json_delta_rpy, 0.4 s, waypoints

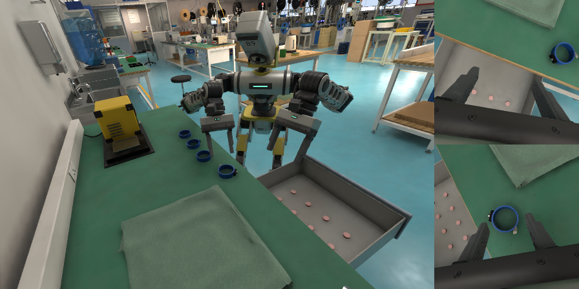R 633 -63 288, 50 25 -83, 45 -89 0, 58. L 650 134 318, 41 -29 -86, -59 -81 0, 85. Camera 1163 120 663, -80 -30 -52, -30 95 -8

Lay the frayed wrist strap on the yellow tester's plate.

{"right": {"position": {"x": 24.6, "y": -10.9, "z": -58.4}, "rotation": {"roll": 0.0, "pitch": 0.1, "yaw": -4.3}, "grip": 0.29}, "left": {"position": {"x": 0.2, "y": 0.1, "z": -0.2}, "rotation": {"roll": 0.1, "pitch": 0.1, "yaw": 0.0}}}
